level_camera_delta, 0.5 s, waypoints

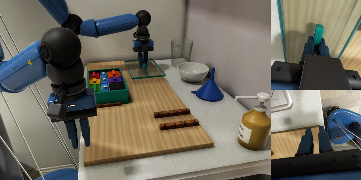R -134 333 401, 5 100 -3, -98 4 -18, 17. L 32 377 1035, 0 100 0, -98 0 -19, 15. Base. Camera 445, -1 45 89, 100 2 0

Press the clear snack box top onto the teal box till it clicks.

R499500500 L449449435500501500485 B500500500
